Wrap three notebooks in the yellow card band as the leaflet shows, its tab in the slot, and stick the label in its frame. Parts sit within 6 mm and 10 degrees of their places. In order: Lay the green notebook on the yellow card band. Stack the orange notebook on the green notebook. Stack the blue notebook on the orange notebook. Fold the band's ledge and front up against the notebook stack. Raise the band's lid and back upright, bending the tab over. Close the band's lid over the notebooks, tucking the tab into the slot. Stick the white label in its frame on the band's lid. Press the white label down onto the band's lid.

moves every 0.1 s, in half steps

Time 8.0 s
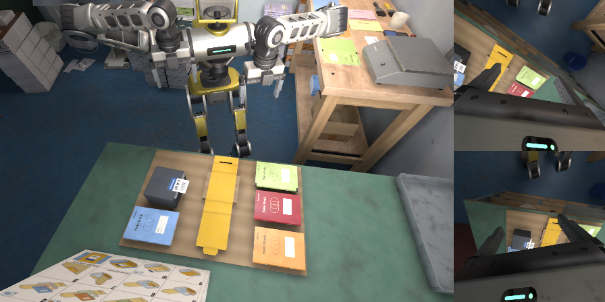C555 R459620407500600500597500523110e390578424 L528625394500600500597500523110e585583436

hold
B499500504
B496500516
B491500532
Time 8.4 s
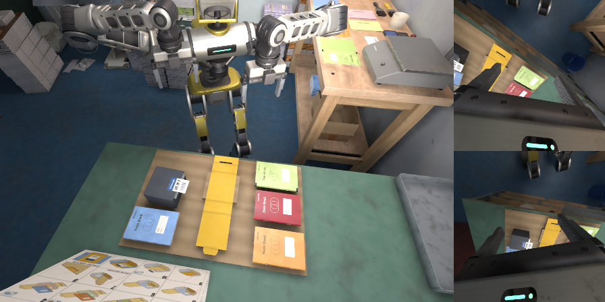C555 R461620407500600500597499525110e391578423 L530625395500600500597500525110e586583439

B486499547
L503500504 B483499559
R502500501 B481499567
B481499571
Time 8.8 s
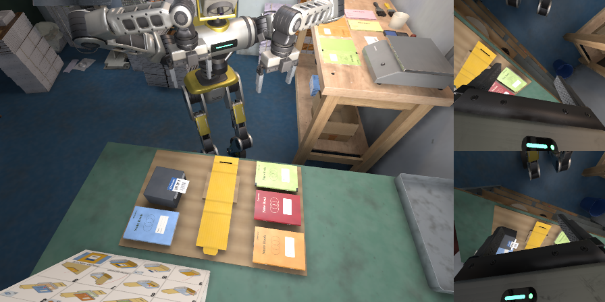C555 R474620411500600500590500543110e401578414 L544625412500600500590500543110e591583462

B481499571
B481499567
B483499560
B486499549
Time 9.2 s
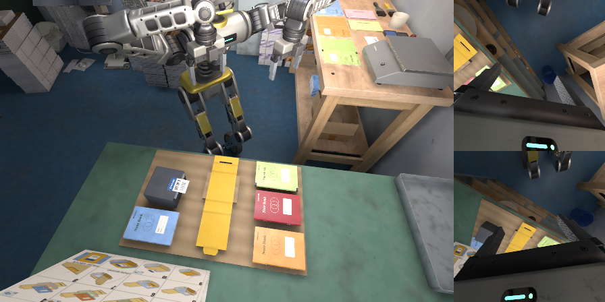C555 R487620417500600500581500559110e415578405 L555625432500600500580500560110e592583490

B491499535
R499500497 L499500497 B495500519
B503500507
R498500499 L499500497 B516500504
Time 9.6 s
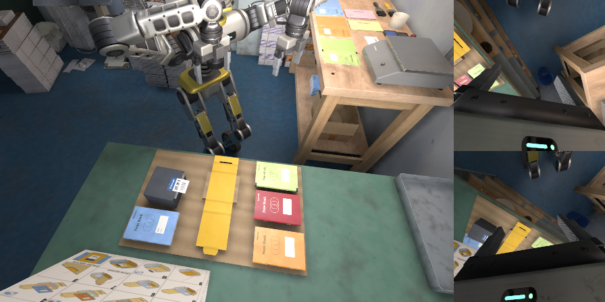C555 R490620418500600500577500563110e421578403 L558625436500600500577500564110e591583499

B532500508
B546501514
B553501517
B554501517
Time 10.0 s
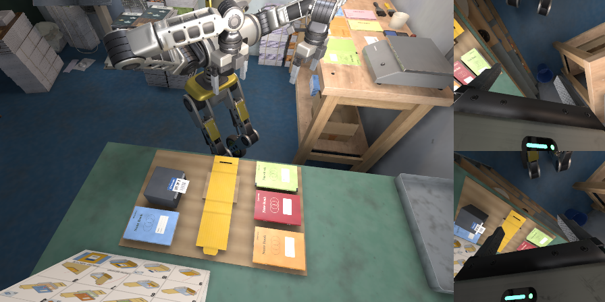C555 R507620403500600500575500566110e435578387 L574625424500600500574500567110e602583490

B548501515
B536500511
B520500506
B506500499
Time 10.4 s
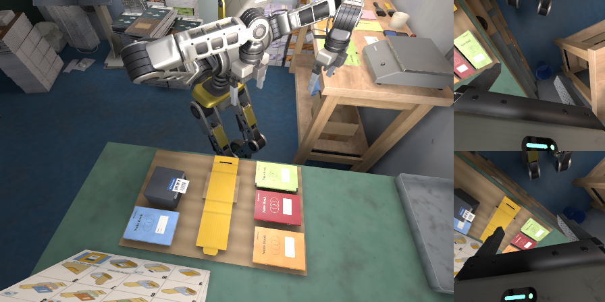C555 R518620393500600501573500568110e450578373 L585625416500600500573500569110e613583481

B500500490
B500500479
B504500468
B506500458
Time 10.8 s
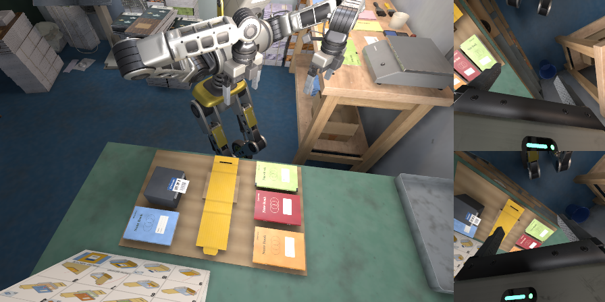C555 R512620392500600500578500563110e444578376 L580625410500600500577500563110e613583475

R498500499 L499500497 B508500448
B509499440
B510499433
B511499428
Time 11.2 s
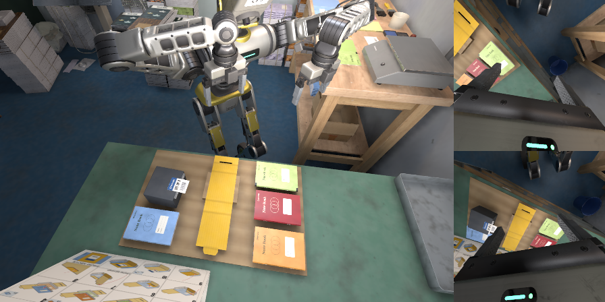C555 R498620389500600500588499548110e430578385 L569625394500600500588500548110e613583453

B511500423
B511500420
B511499419
B511499421
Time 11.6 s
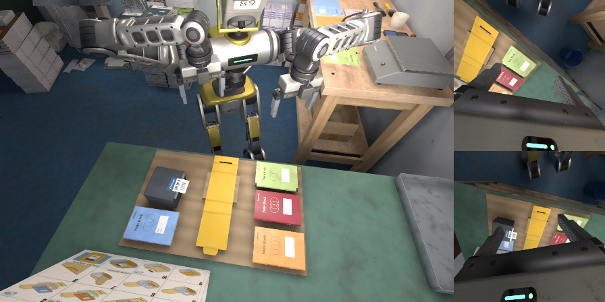C555 R481620389501600500597499526110e413578401 L550625377500600500597500526110e607583425

L498500499 B511499423
B510499426
B509499431
B508500438
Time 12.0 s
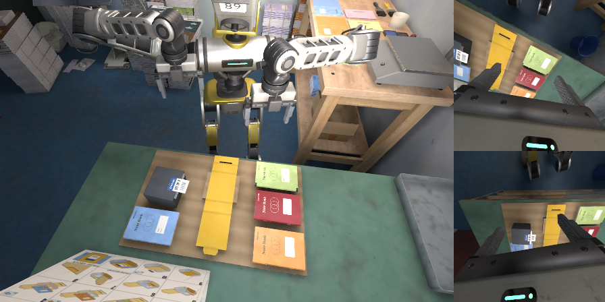C555 R464620393501600500600499504110e401578420 L530625366500600500600500505110e595583400

L502500501 B508500447
B507500456
B505500465
B503500476
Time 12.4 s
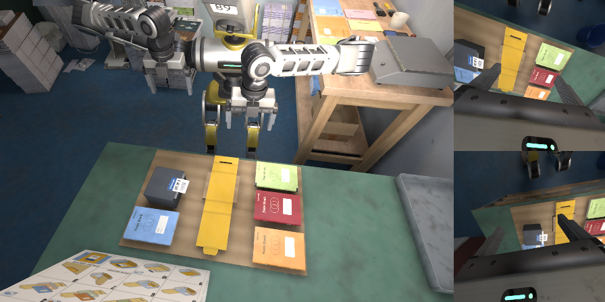C555 R456620396501600500600499492110e396578432 L517625362500600500600500492110e585583386

R502500501 L502500501 B501500487
R503500499
L502500501
L502500501
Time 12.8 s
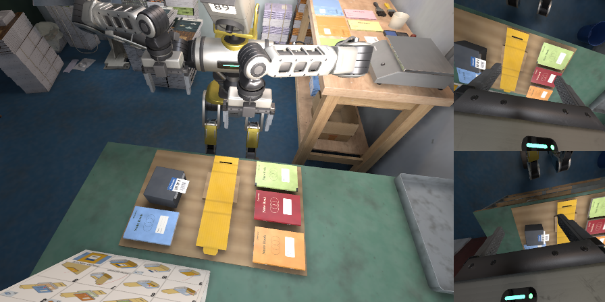C555 R455620397500600500600500491110e395578435 L516625362500600500600500491110e584583384

hold
hold
R509506496500512500500 L507506499499488502500
R519514490499526497493 L517514498499474502493
R536526481497544496500 L531524494500454504500
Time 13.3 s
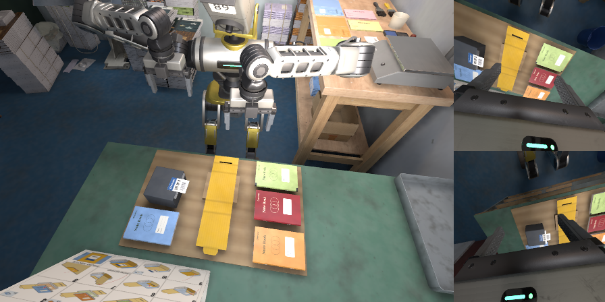C555 R457621396501600500598499482103e396577433 L518626362499600500600501500106e586583384

R547536474497562496490e530474480 L542532491499438506487
R555542471496572495500e541466477 L551538492499428506500
R559544469497576494490e546464475 L553540491499424506490
R559544469497578494500e552464472 L553542491498422508500
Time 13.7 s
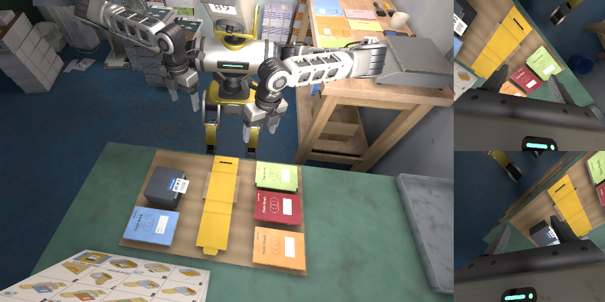C555 R468630390503600497577495437083e404571428 L528634360496600497587505548083e597586388

R557544468495580493490e554470469 L553542491498422508489
R560544467496580491500e550484459 L553540491500422509500
R559544469499580490489e554488457 L552540490501420510490
R560544467500578488500e562484464 L552542490503420511500
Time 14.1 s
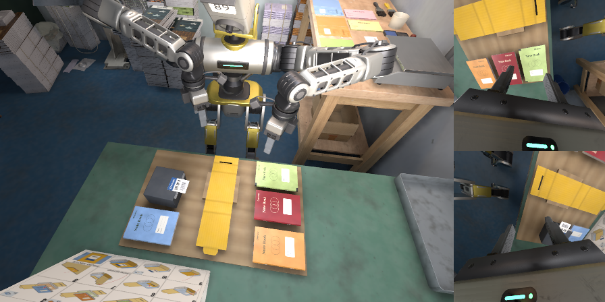C555 R481639383505600492529491405062e416566420 L539643358492599493546510588062e608590394

R562544468498578487490e569478470 L552542493505422512489
R561544470498578487500e576480474 L553542491505422512500
R559544469499580486490e582482477 L553542491505422512490
R560544467501580487500e585488479 L553540491505422512500
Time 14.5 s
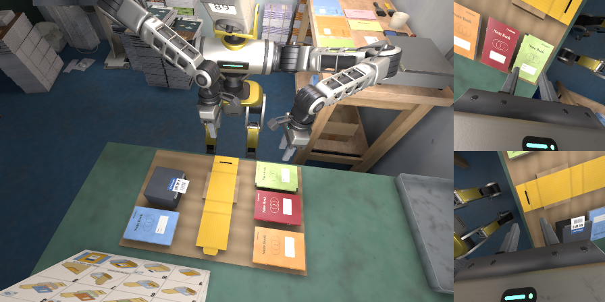C555 R493649376508599488471491405043e432562414 L550652356488599491489508599041e618595400

R560544467501578487490e589492481 L553540491505422512489
R560544467502578485500e589498484 L553542491506422515500
R559544469501578482490 L552542493507424516489
R559544469504578481500 L552540493509424517500
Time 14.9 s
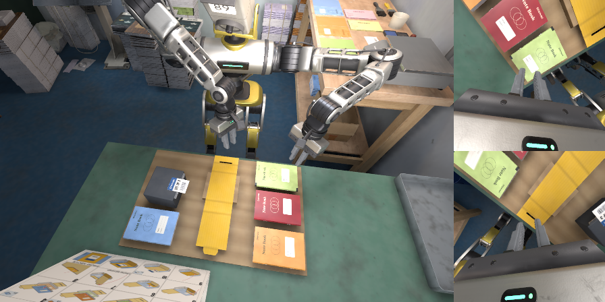C555 R506659369511598484423498436023e452562409 L562661354484598487436500577019e626602408

R559544469504576481490 L552540490509424517491
R558544466504576481500e571526480 L550544489507426516500e523524533
R556544470503574483494e553538470 L546548491508432514491e518526529
R547550474502564485500e542544466 L535550495506450510500
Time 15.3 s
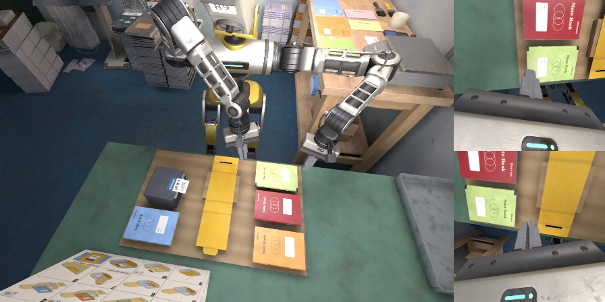C555 R517667362513597480402509480003e466567404 L571669352481597484408488538000e631608414

R537556479502548488495e537542470 L523552497503468506500
R520550488501528494500e524534477 L511538497501484503500
R509538496499512497500e510526483 L503522499
R503520499 L500508500500500500500
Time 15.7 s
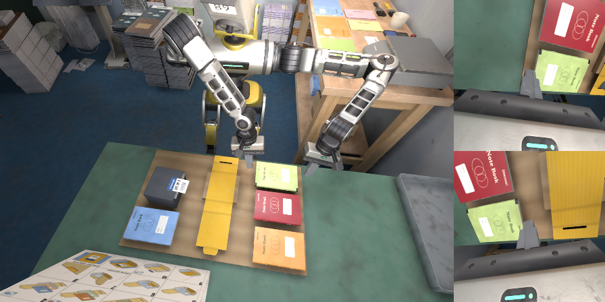C555 R523678359514597478402516510000e472575399 L575678351480596482403483518000e632611415

hold
R498500499500500500500
L500500500
hold
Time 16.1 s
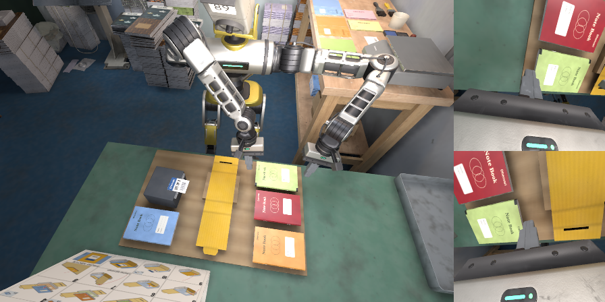C555 R523679359514596477402517511000e472576398 L575679351480596482403483518000e632612415

hold
R502508501 L499508502
R504518500e503512490 L497518501
R507532499e503524483 L496532503e499512493
R507540499e505532480 L495542502500498500500e498520492
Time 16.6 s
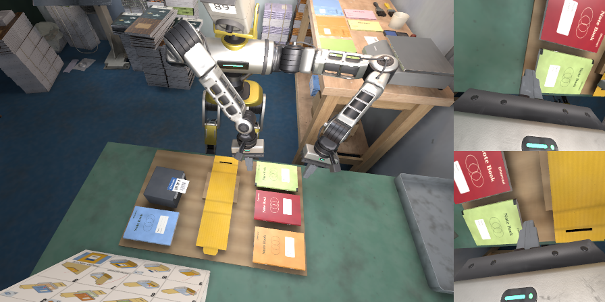C555 R524683359514596477402517511000e472579396 L575683351480596482403483518000e631613415

R510540499e505534480 L492540502e498520492
R514530499e504530481 L487530502
R517516498e501524487 L485518503
R514506499500498500500e499516490 L485506503
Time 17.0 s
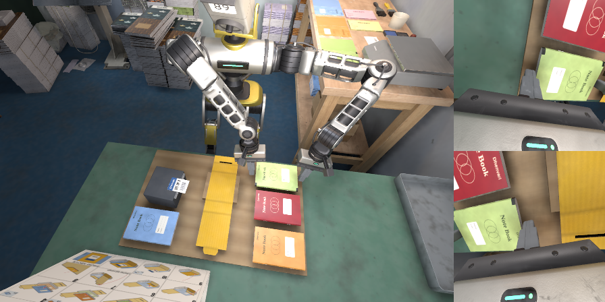C555 R527690358514596478402517511000e473585392 L573689352480596482403483517000e631615412

R513496498e494508494 L489496503
R507488499e489502496 L493488501
R507476499e480500495 L493476501
R507470499499500497500e473498494 L493470501
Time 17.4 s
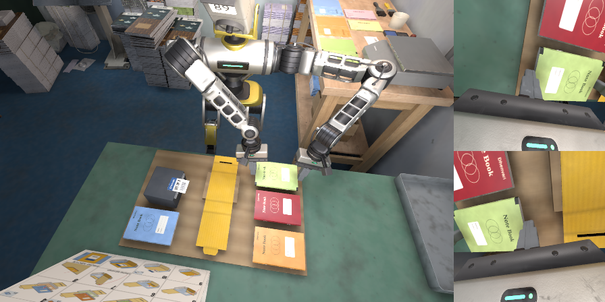C555 R528688358513597478402516510000e471586391 L572688352481596482403484517000e630615412

R507472499e476500493 L493472501
R506480501e482500495 L495480502
R506488501e489502496 L494490503
hold
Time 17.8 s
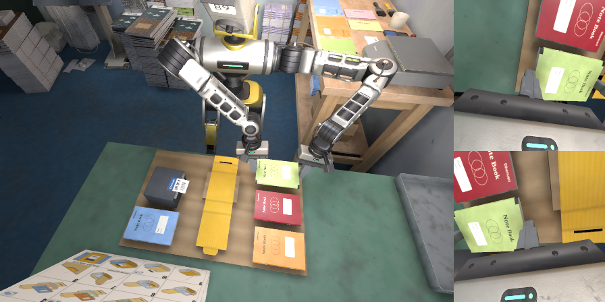C555 R528683358513597477402516511000e467586390 L571683352481597482403484517000e631614413

hold
hold
R495498497e483506493 L481498496
R476498493e461508487 L463498493
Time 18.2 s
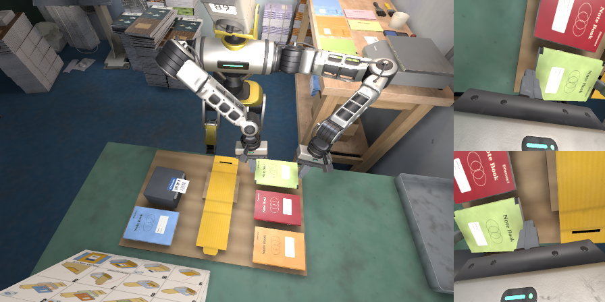C555 R526683358513597477402516511000e466587390 L570683352481597482403484517000e630613412

R449500485e443502491 L434500486
R427500482e433496497 L414500482
R413500479 L400500478
R408500476e410504500 L394500477
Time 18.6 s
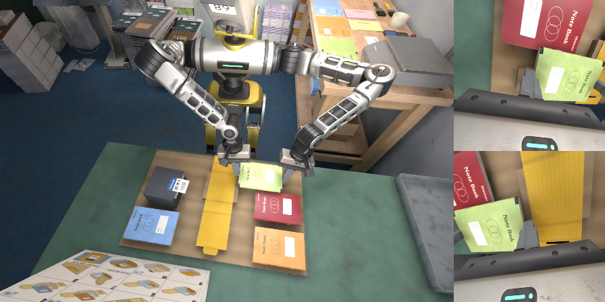C555 R509684354513597477402516511000e452586389 L553684348481597482403484517000e622611399

R408500476e393524499 L394500477
R407500478e388536504 L392500476
R407500478499500497500e390540512 L392500476
R410502477e398544518 L395502478
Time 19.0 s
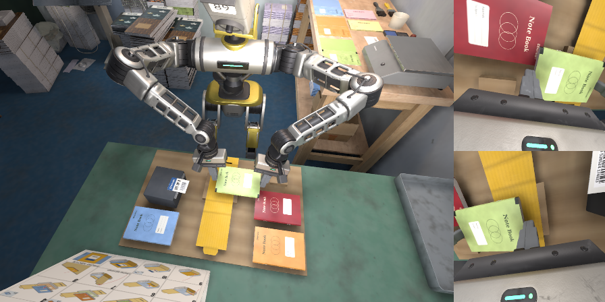C555 R491684350513596477402516511000e429592390 L534684343482597482403485517000e606609384

R422508479e415542521 L410506481
R440514485e442534518 L425514486
R464516491e464524512 L449518492
R482518495e479522504 L468516496
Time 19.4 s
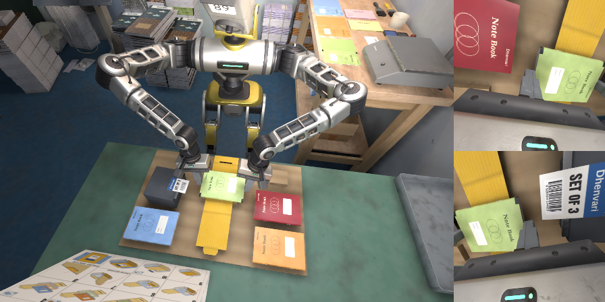C555 R476688347513596477402516511000e416600394 L520688340482597482403484517000e593610377

R497512496e489524499 L483512497498502503500
R505508498e495522497 L491508500
R507502499
L495502502501502503500
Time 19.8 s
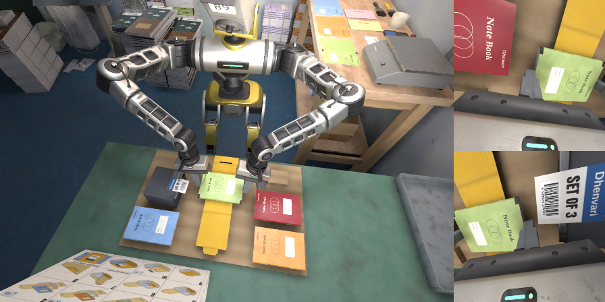C555 R475689346513596477402516511000e414603394 L519689340481596482403484517000e591611377

hold
hold
R504500500 L496500503
R502500501 L500500500
R496498503 L507500499
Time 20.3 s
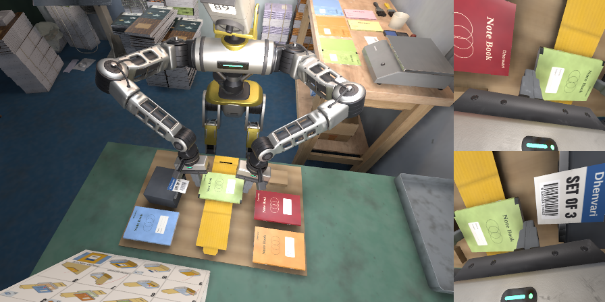C555 R475689346513596477402516511000e414603394 L519689340480596482403484518000e592611377

R495496502 L513498498
R497486498 L516488495
R502476492497500501500 L519476490497500501500
R518466476492500502500 L531466474493500501500
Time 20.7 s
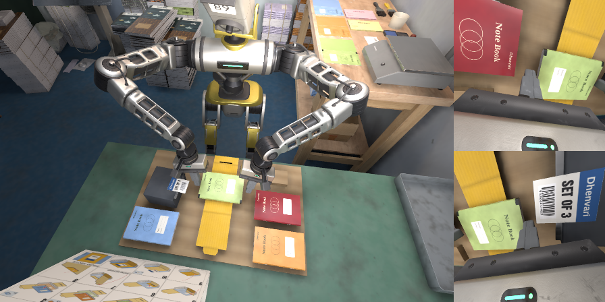C555 R474687346514596476402517511000e413602395 L522687339480596481403483518000e595610378

R536464456486500501500 L543462456488500500500
R554472436480500503500 L559472437485500503500
R564484423476500502500 L571484423480500503500
R572492417473500503500 L578492415478498502500
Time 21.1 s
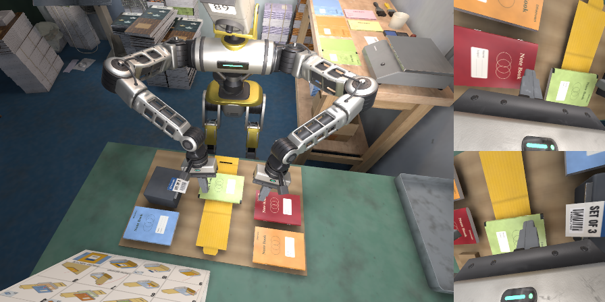C555 R484681333512592464402516508000e423601390 L534681326478593471403484520000e602610382

R573496415473500503500e585510467 L578496415477498503500e530510517
R572498417473500503500e587514471 L577498417477500503500
R570498416471500502500 L578498418477500503500
R570496416471498502500 L577494417477500503500
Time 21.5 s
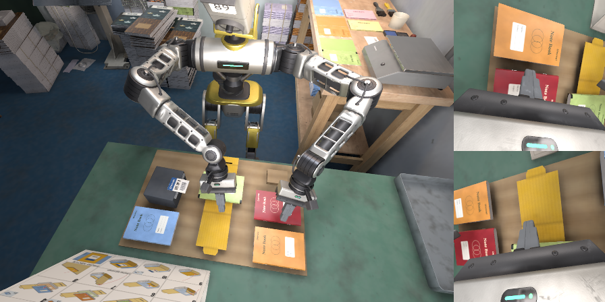C555 R499680315510584446401515505000e441604383 L550680308476587456404484522000e608613385

R570494416472498505500 L577492417476498502500
R570492420473500503500 L573492419478498502500
R563492428476500502500 L568494428480500503500
R547494444480500503500 L551494446485500503500
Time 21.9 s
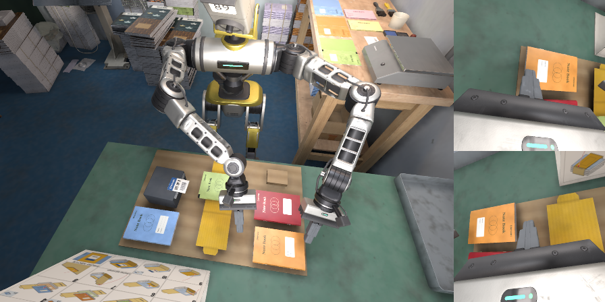C555 R513679298508573432401513502000e459613381 L565679291474578444404486524000e609618386

R531496465486500501500e542534503 L534496464488500500500
R514498483e515524502 L514496483
L503500495
hold
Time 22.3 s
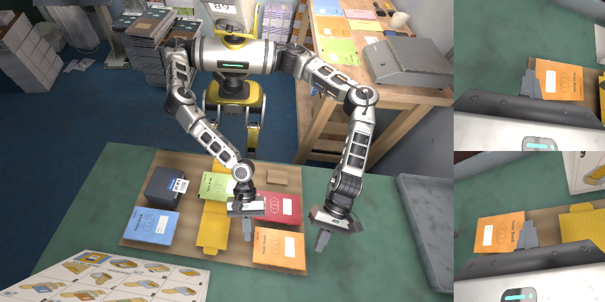C555 R518678293507569428401512502000e465618382 L570678286474575440404487525000e608620385

hold
R498500499
hold
R500500500
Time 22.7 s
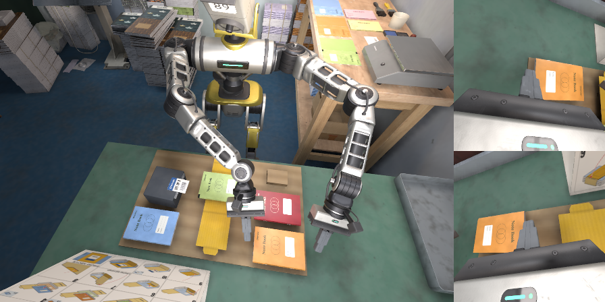C555 R517678293507569428401512502000e465618381 L570678286474575440404487525000e608620385

R503510499 L498508499
R503520499 L496520500
R504534500 L493536501
R507544499 L492544502
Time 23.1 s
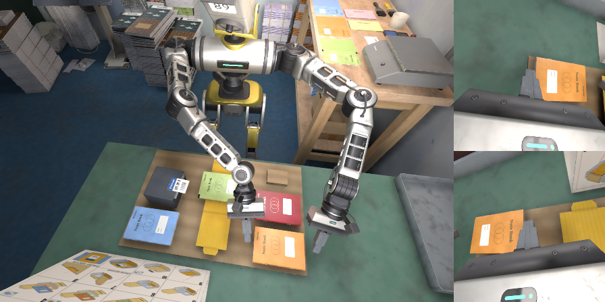C555 R518682293507569428401512502000e466621382 L569682286474575440404487525000e607622385

R510540499 L488540500
R513528498e518536505 L486530501
R514516499 L483514502
R514506499 L485504503
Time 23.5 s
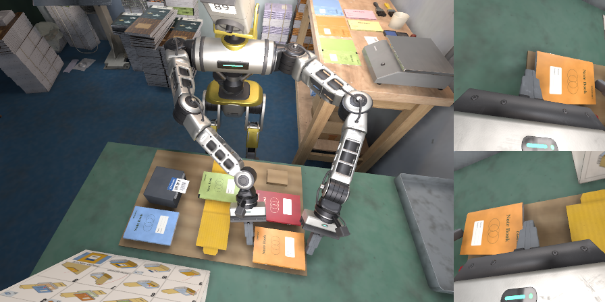C555 R520689293507569428401512502000e470628383 L566689286474575440404487525000e605625383

R512490500 L490490501
R507480499 L493480501
R509468500 L493468501
R508460502 L492460502
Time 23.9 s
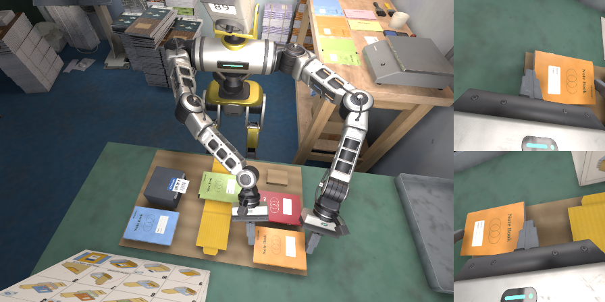C555 R521685292506569428401511502000e471626383 L565685286475576439404488524000e606623384

R506464501 L492464502
R506474501 L491474500
L491488500
R508494502
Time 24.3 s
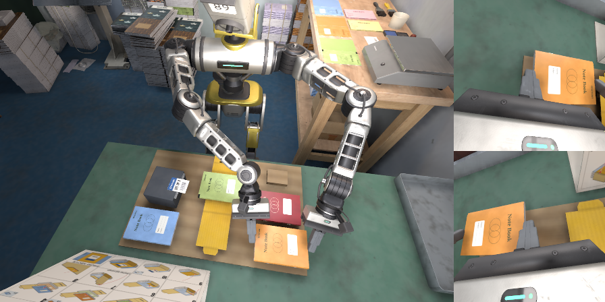C555 R521680292506569428401511502000e470623383 L565680286475576439404488524000e607621384

L492496502
hold
hold
hold
R498500512 L482498511
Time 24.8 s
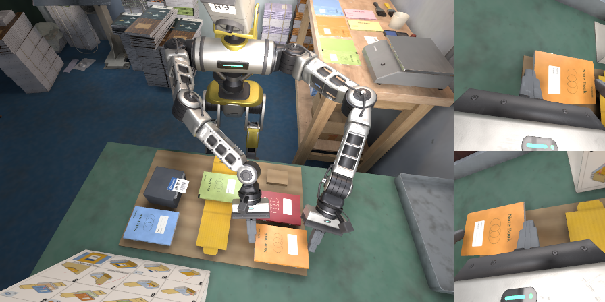C555 R521680292506569428401511502000e470623382 L565680287475576439404488524000e607620384

R486500524 L471498523e504484505
R470498541 L454498541e508474507
R456498558499500497500 L443498557e513480510
R446500571 L431500569501504503500e515486513
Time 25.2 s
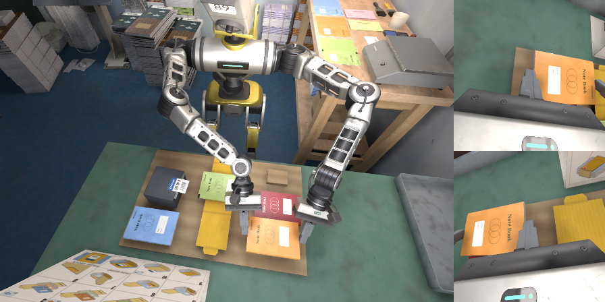C555 R514680300506569427401511503000e457616381 L558680294475576439404488524000e609617386

R443498573 L428498572e512486511
R442500575 L426500575
R441500577 L426500575
R441500577 L426498575
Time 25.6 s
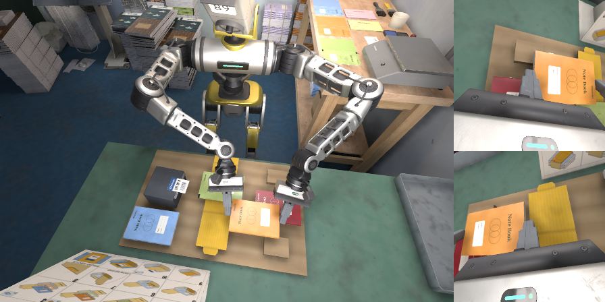C555 R503680314506568427401511503000e439610383 L547680308475576440404488525000e611615387

R440500574501500498500e431476521 L426500575
R440500574 L424500574501504503500
R442500575 L426500575
R442500575 L427500573e472504480
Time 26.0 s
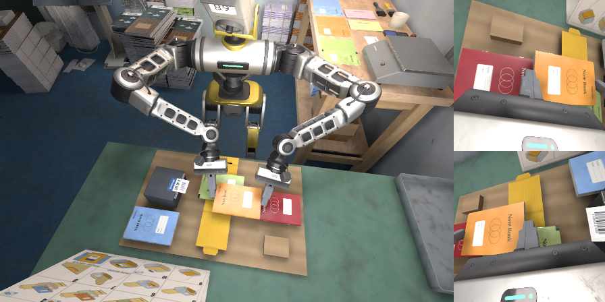C555 R487681332505569427401511504000e425606388 L531681325475576440404488525000e608617385

R445502570 L430502571499504502500e467502477
R455506560 L439508560
R466514548 L450514548
R481518530 L465518533
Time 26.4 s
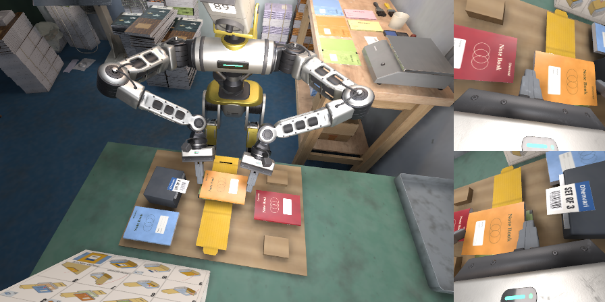C555 R477682343505569427401511504000e413607394 L521682336475576440404488526000e602618381

R493518517 L478516520
R501512507e500504500 L488512509
R505508503 L491508504
hold
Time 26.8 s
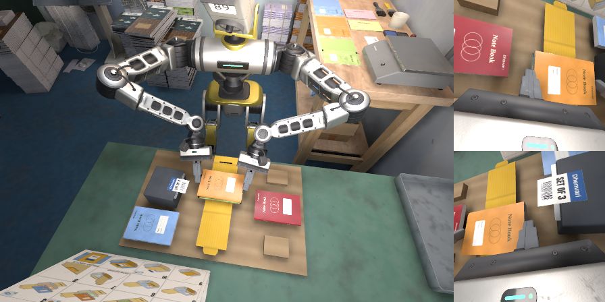C555 R475685347505569427401511504000e412608394 L518685339474575439404488526000e601621380

hold
hold
R503500502 L496502503
R502500501e490516506 L499502502
R496498503e483516509 L504502500
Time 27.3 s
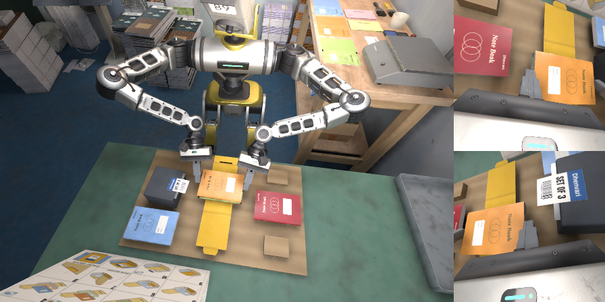C555 R474685347505569427401512504000e411610395 L519685339473575440404487526000e601621381

R492496502498500499500e482516511 L511500501
R493486501 L514488499
R495476502 L511474497
R494456499 L503456495e504470505
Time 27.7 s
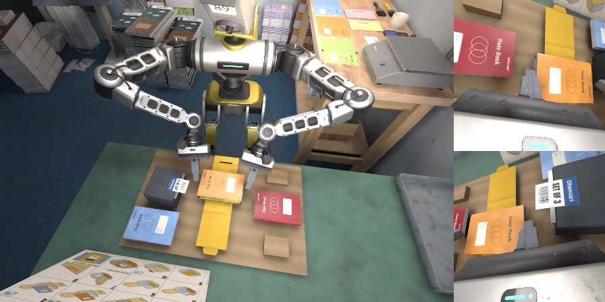C555 R473683347505568427401512504000e408610397 L521683339473575440405487527000e604619382

R488448493503500499500 L492448493502502501500e497462501
R471448482504500500500 L475446484501502503500e483464493
R452454471505500498500 L457452471500504504500
R431468459508500498500 L436468459501506507500
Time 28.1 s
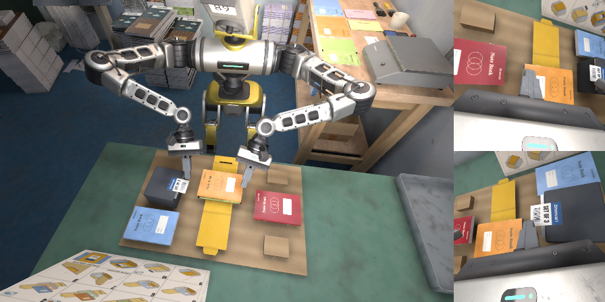C555 R466671343506570429401513504000e402603404 L514671335470575441406485529000e601612381

R418480449510498499500e450502552 L423480450500506509500
R411494446512498500500e460512542 L418494447501506510500
R410500445510500499500e466518536 L414498445501506510500
R411500446510500499500e475516527 L417500444500506509500
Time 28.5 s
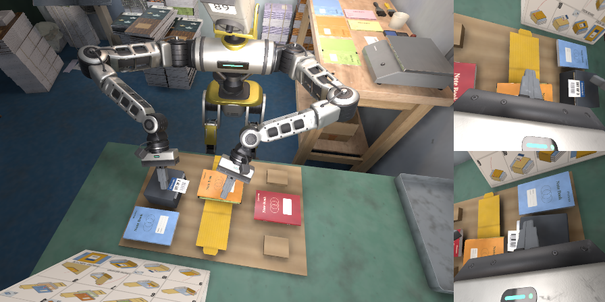C555 R447669331507576435401514505000e394604413 L496669323462573443408478533000e587613375

R410500447510498499500e485508519 L417500444500508509500
R410500447510498499500e497498505 L416500446500508509500
R410502445509498500500e502502497 L416502446500506509500
R413504447509498500500 L418504447499506511500
